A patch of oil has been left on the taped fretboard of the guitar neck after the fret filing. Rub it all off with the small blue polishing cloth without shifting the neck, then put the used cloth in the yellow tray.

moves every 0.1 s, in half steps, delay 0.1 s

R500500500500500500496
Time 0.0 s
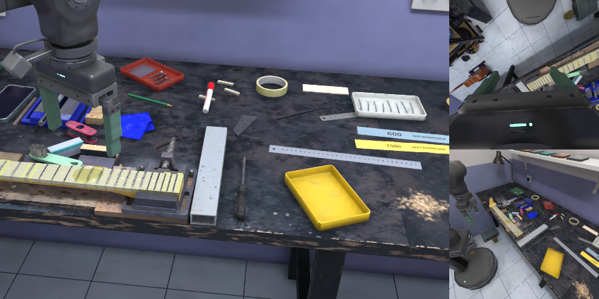C535 R453614419500600500416500554110e382542362

R498504513501502498500
R496510536502508496492
R493520564504512493500
R491530587504516491496
R489534599505520489500
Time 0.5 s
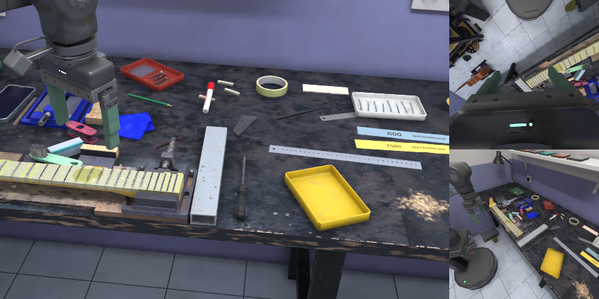C535 R453618429504600501420502560098e384542365

R489534604507522490496
R489534604507522490500
R491534605508520488496
R491534605508520488500
R489534604507520490496
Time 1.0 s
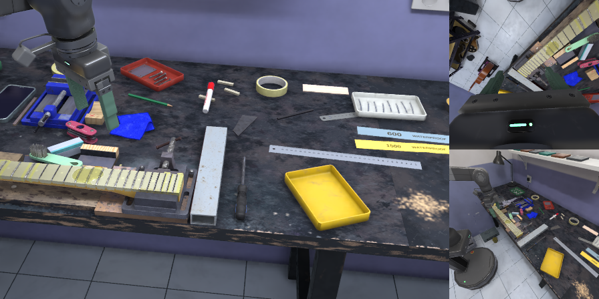C535 R450627457514599504434506575090e390545380

R490534602507520490500
R490532602508522488496
R490532602508522488500
R490534602505520489496
R493534601507520490500
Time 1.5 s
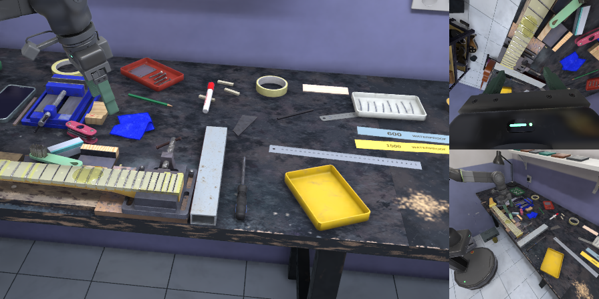C535 R448637486525597506451508587078e393552402

R491532600508520488496
R489530599508520488500
R491532600508520488496
R492534598505520489500
R492534598505520489496
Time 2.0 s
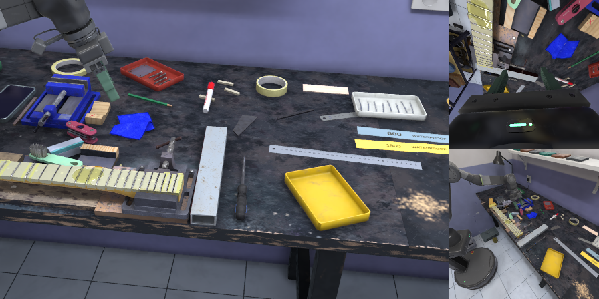C535 R446646514536593505469507595070e393566425

R490536598508520488500
R492542594508520488496
R494554586507520490500
R494566580507520490500
R494578566508520488500
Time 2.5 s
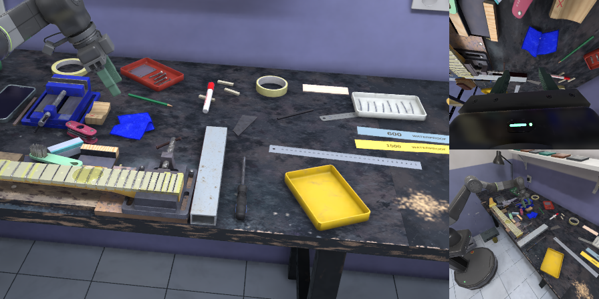C535 R444659540546589501489504599062e391592449

R498588550506520487500
R500586531505518489500
R499578515505514494500
R499560506504508495500
R501544503
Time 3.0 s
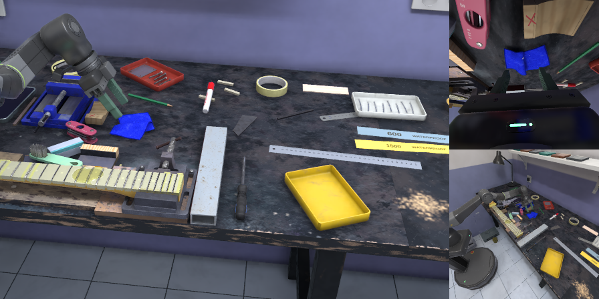C535 R443681550553585497506500600062e390622463

R501528498
hold
hold
hold
R501498498
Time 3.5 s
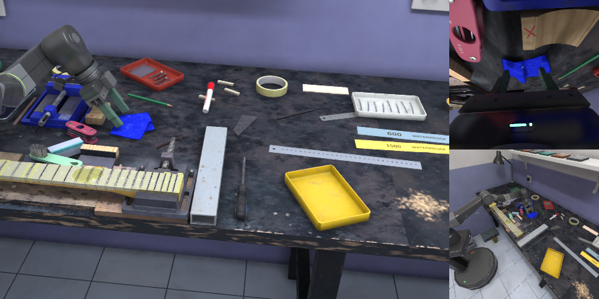C535 R443686551554584497506500600062e389625464

hold
R502498496499498502496
R503498495499494506500
R505498494499490511492
R510496494497484519500
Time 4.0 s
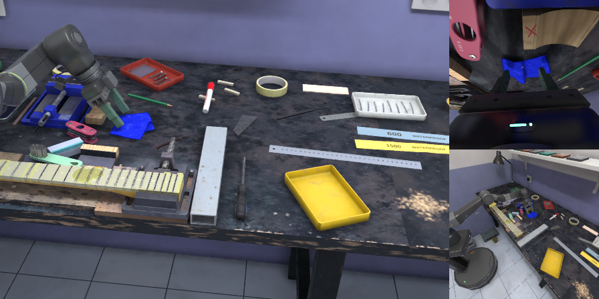C535 R443687551551586498503501600062e390625464

R512496495497480523500
R512498493498478526500
R511496492498476526500
R511496492498476526500
R510496494497478525500
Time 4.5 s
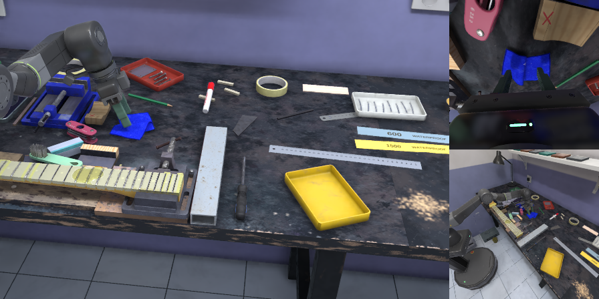C535 R446686550531595504483501599054e397618461

R510496494497484521500
R507498495497488514500
hold
R500498496501498503500
hold
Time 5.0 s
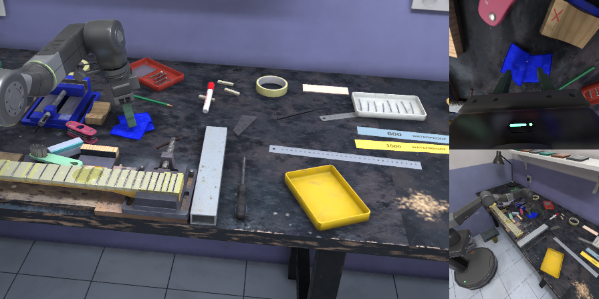C535 R448686549518598505471500596054e402621461

hold
hold
hold
R501498494
hold
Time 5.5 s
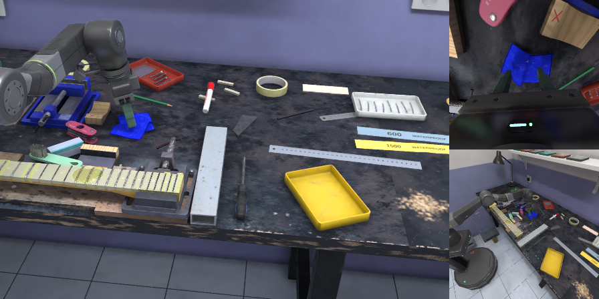C535 R448686549517598506471499596054e402620461

hold
hold
hold
R502502496
R502506496
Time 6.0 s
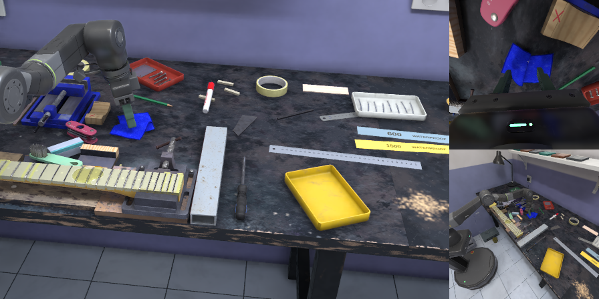C535 R448686549517598506471499596054e402619460

R502508496
R501508498
R501508498
R502508496
R502508496
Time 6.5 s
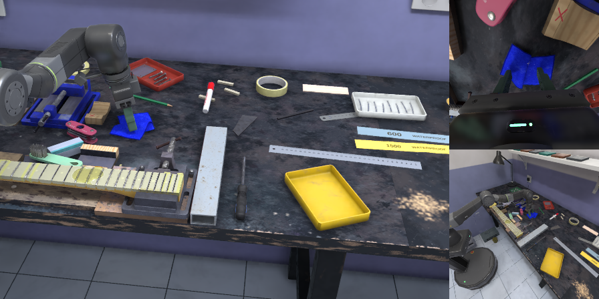C535 R448689549517598506471499596054e403620461

R502506496
R503508499
R503508499
R501508498
R502506496
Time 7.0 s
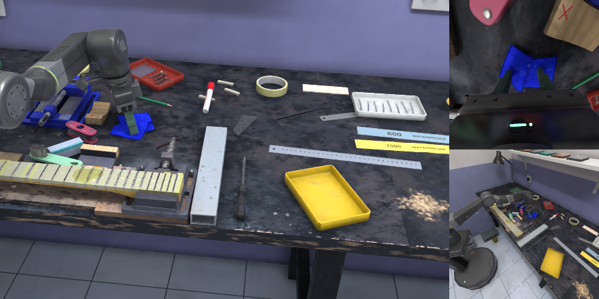C535 R449692549517598506471499596054e403622461

R502508496
R502510496
R504514497
R499498497
R499498497
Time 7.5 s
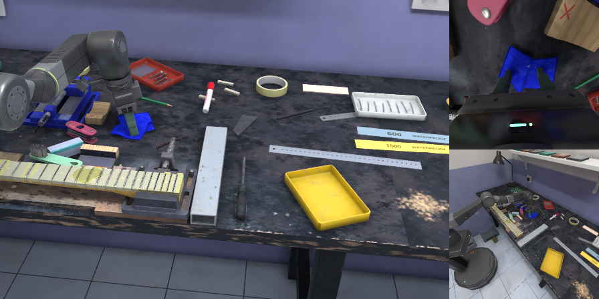C535 R449692549517598506471500596054e403623461

hold
hold
hold
hold
R502502496500500500500
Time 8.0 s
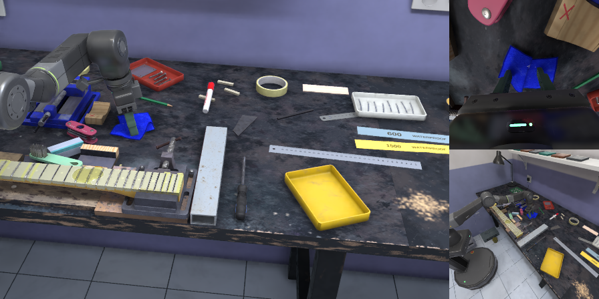C535 R449692549517598506471500596054e403622461

R502504496500500500490
hold
R501504498500500500490
R501504498500498500500
R501504498500498500490
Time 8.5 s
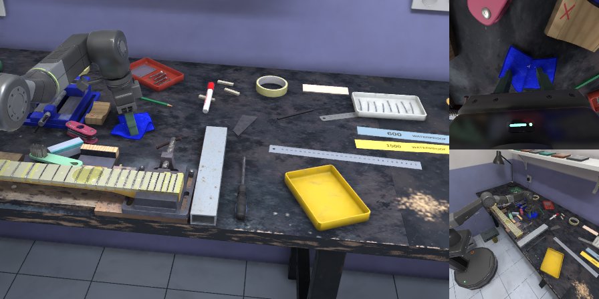C535 R449692549517598505471500596044e403623461

R501504498500498500490
R499504497500498500490
R499504497500498500490
R499504497500498500490
R501504498500498500490
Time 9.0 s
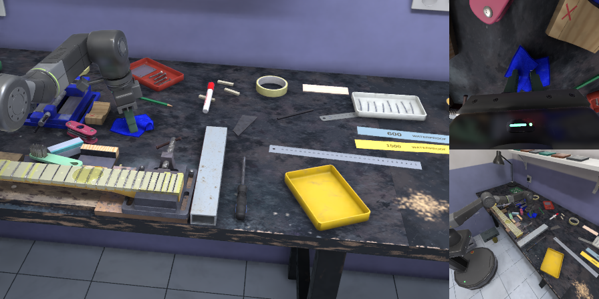C535 R449692549517598505470501595023e403623461

R501504498500498500490
R499504497500500500493
R499504497500500500494
hold
hold
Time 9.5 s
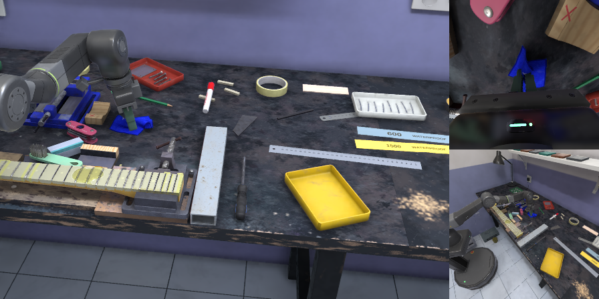C535 R449692549517598505469501595006e403624461

R499482493500500500497
R499454488
R498422486500494500500
R495398482499484502500
R493388479498476504500
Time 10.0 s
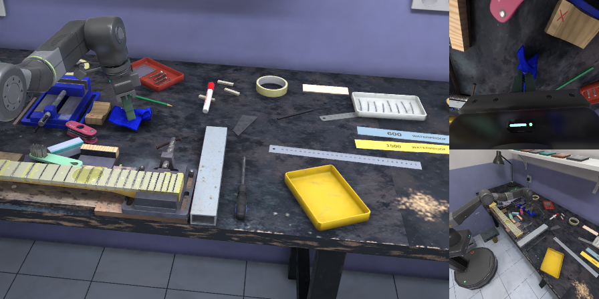C535 R449681547517598505465501594003e403617460

R494392475496470503505
R499402470496466505500
R502414465496466505500
R498440445496468503500
R491464422496470503500
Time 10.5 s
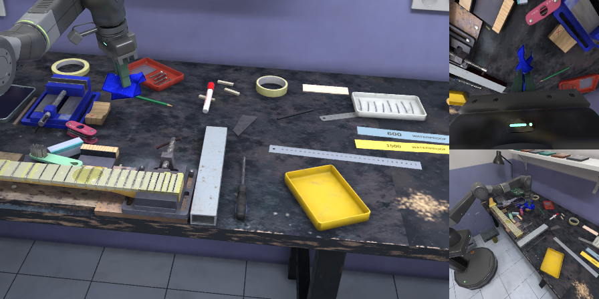C535 R448655540512599506440502580003e403601453

R489478405496470503500
R488488396494470504500
R487494391494468504500
R488494389494466504500
R486494388494466504500
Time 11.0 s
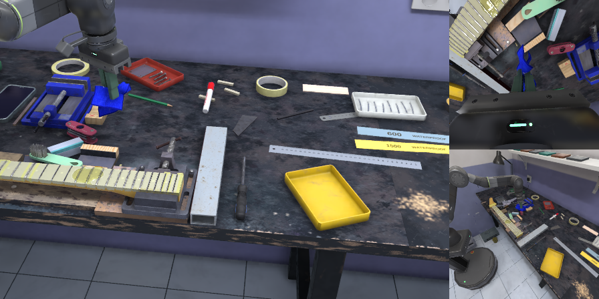C535 R444651514507600506419503559003e400573432

R488494389496466505500
R487504391496466505500
R488518394494466504500
R490546411495466502500
R491574436495466502500
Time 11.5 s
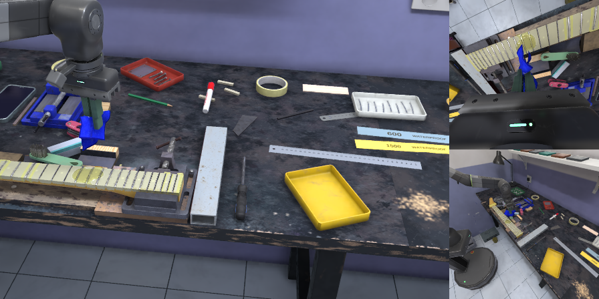C535 R441653485502600503405501530003e397557411

R494584462495472502500
R497578483496478503500
R499562493499486502500
R499546497
R499526497
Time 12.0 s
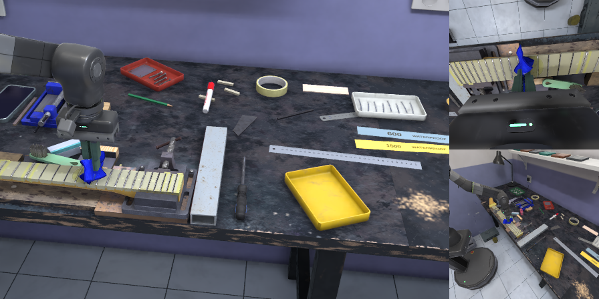C535 R440673478500600500400500509003e399559414

R499508497500500500500
hold
R500502500
hold
hold
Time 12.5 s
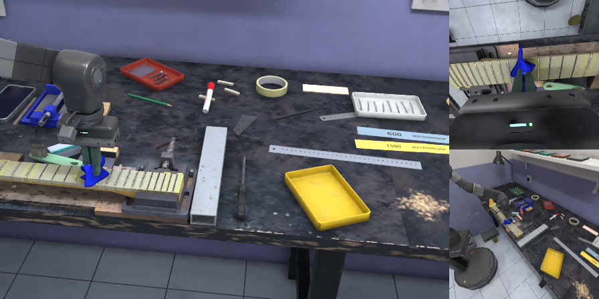C535 R440675478500600500400500509003e400560416

hold
hold
hold
hold
hold
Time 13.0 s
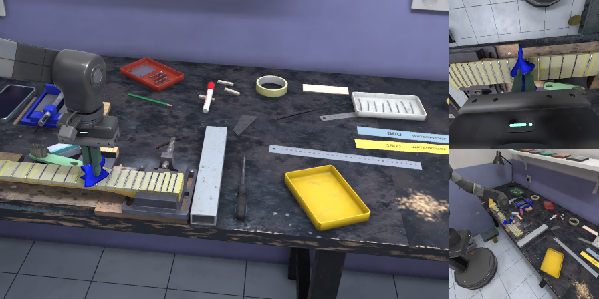C535 R440675478500600500400500509003e400560416

hold
R499508497
R496512498
R481510502
R463508507
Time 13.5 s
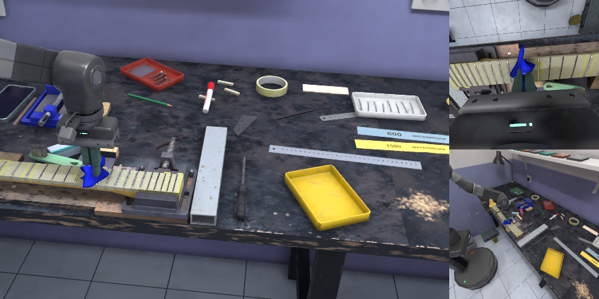C535 R439676478501600501400501509003e400560416

R447506508
R437508507
R444506506
R455508500
R498506499
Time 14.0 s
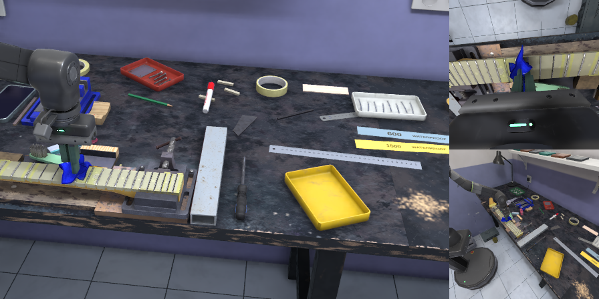C535 R427676480501600501400501509004e394559416

R539506497
R570506499
R583506498
R583508498
R566508497
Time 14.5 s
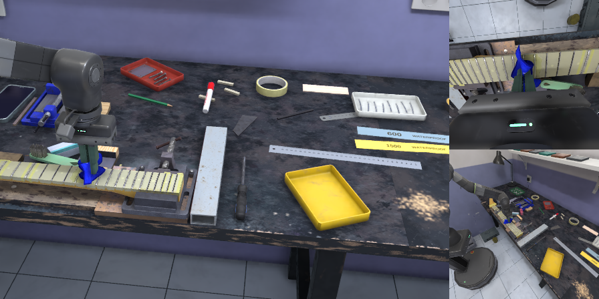C535 R440676480499600500400499509003e399561417

R515506501
R481506502
R448506506
R420506508
R414506507
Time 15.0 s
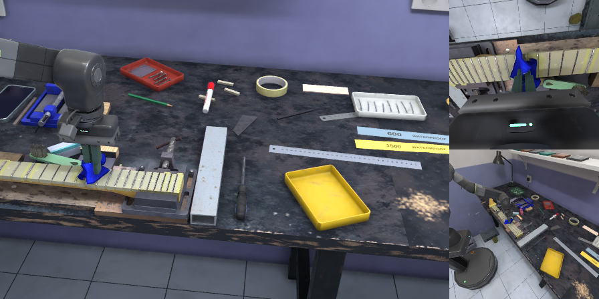C535 R438676481501600501400501510003e400562418

R426506506
R475510501
R531508495
R571506491
R588506489
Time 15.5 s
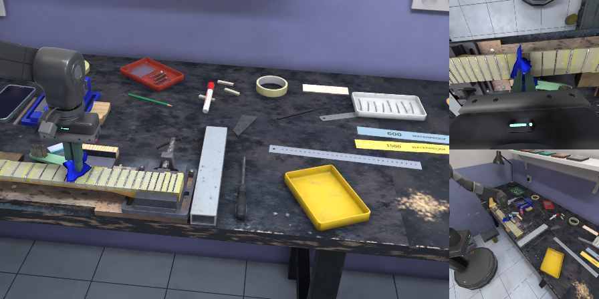C535 R429676482500600500400500509003e395561417

R583508490
R569506491
R526508493
R478508496
R431506500
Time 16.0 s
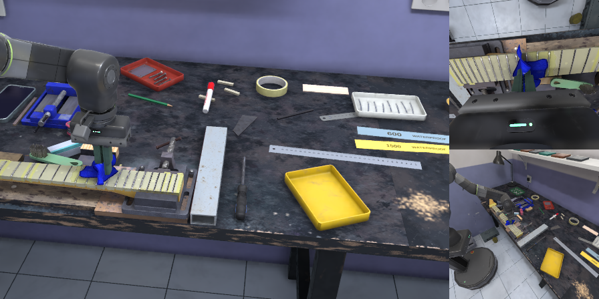C535 R445676480499600501400499510003e403563418

R411506501
R411506501
R429506499
R474508494
R529508490
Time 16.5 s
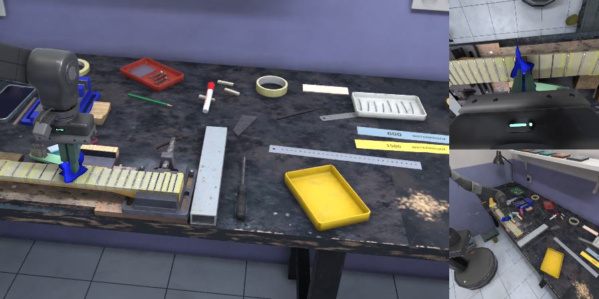C535 R427676481501600500400501509003e394560416

R570506485
R586506484
R593506483
R571504486
R523506489
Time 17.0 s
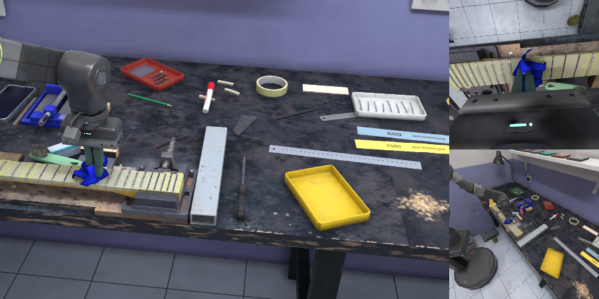C535 R443676478498600501400498509004e401561416

R472508493
R426506497
R408504497
R410504498
R425506499
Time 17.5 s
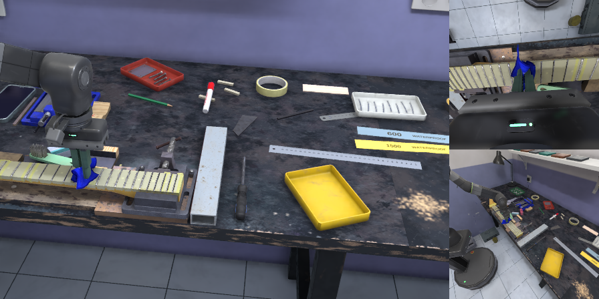C535 R432676477501600501400501509003e397559415

R476506495
R531506491
R570506485
R583506485
R592506485
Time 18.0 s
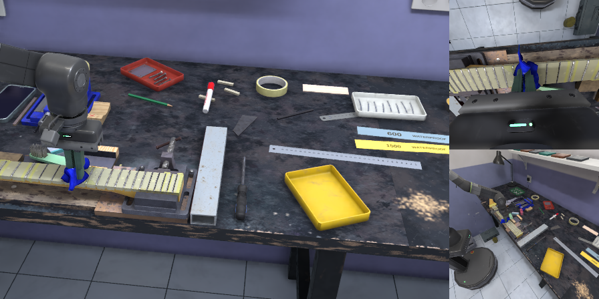C535 R434676475499600501400499509003e397558414

R571504486
R523506494
R467506499
R426504506
R409504509
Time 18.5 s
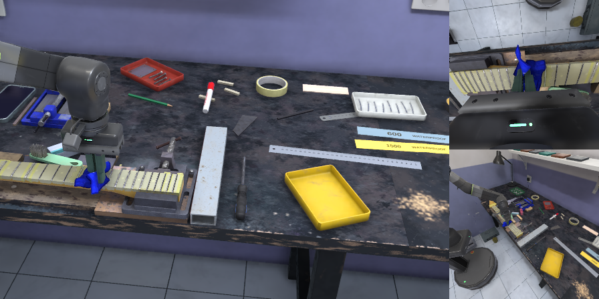C535 R441676473501600501400501510003e401559414

R410504507
R426504506
R470506501
R528506498
R569506496
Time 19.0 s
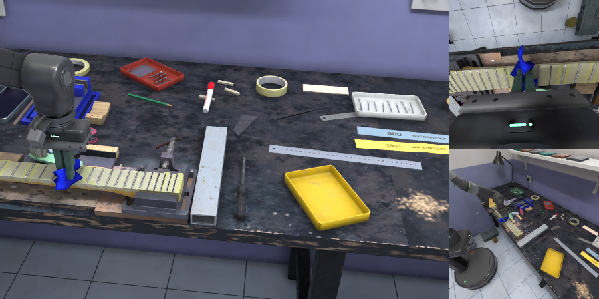C535 R427676475501600500400501509003e393557413

R585506495
R593506497
R572504495
R522506500
R475506506
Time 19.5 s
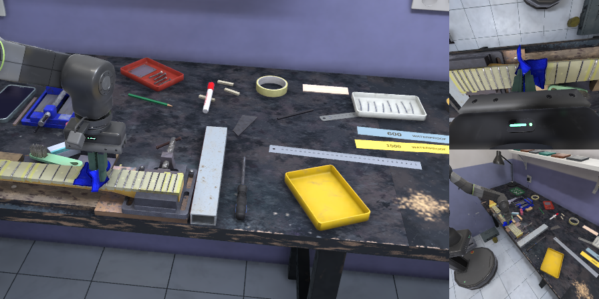C535 R445676474499600501400499510003e403560415

R427504513
R409504513
R409504513
R420504512
R445506508
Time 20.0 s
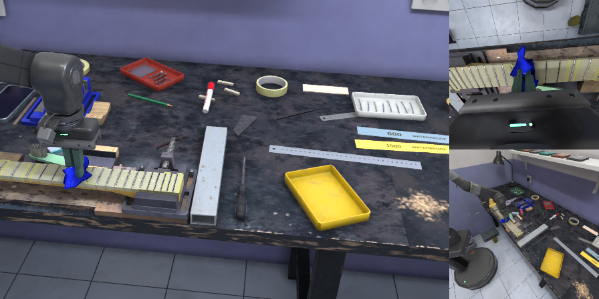C535 R429676477502600500400502509003e395558414

R477506502
R489506499
hold
R495506497
R513506491
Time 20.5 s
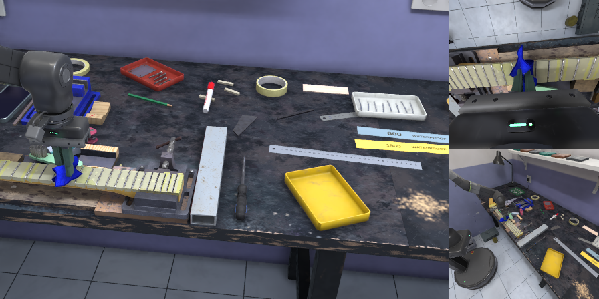C535 R426676478502600500400502510003e393558414

R538506481
R565504476
R578504478
R587504482
R569504487
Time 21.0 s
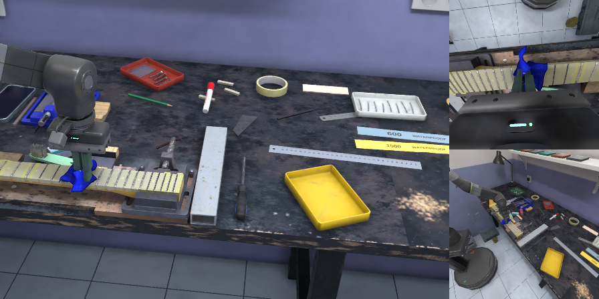C535 R437676474498600501400498509004e398559414

R524508492
R471506499
R428504507
R408504506
R412504506
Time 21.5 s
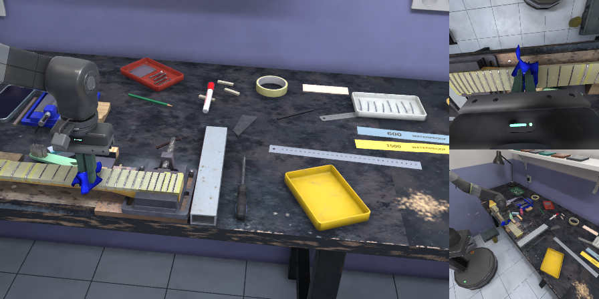C535 R437676473502600500400502510004e399558413

R420506505
R470506501
R529506496
R566506492
R580506492
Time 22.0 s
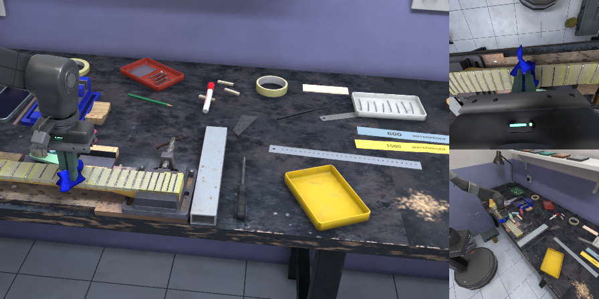C535 R428676474501600501400501509003e394557412

R583504494
R570504494
R525508499
R476506508
R430504515
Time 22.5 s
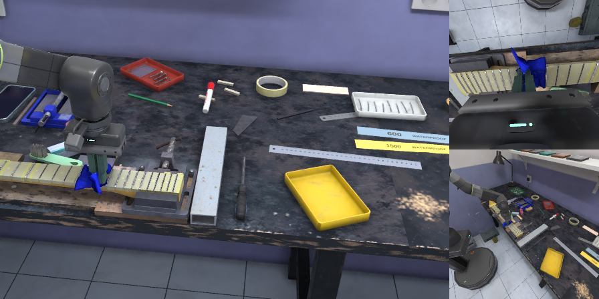C535 R443676473500600500400500510003e402560414

R411504519
R412502515
R429504514
R474506507
R529506505
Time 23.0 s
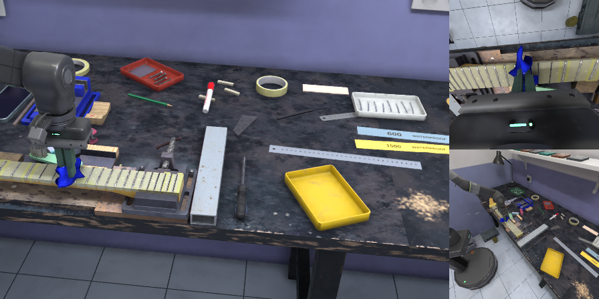C535 R426676477502600500400502509003e393558414

R565506503
R579504503
R587504505
R577508502
R527508504
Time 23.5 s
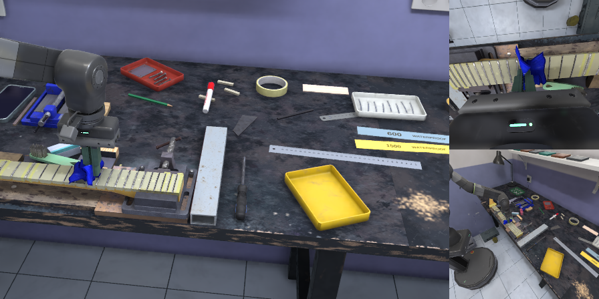C535 R442676478499600500400499510004e401561416

R471506508
R427504513
R412504517
R415502514
R432502511
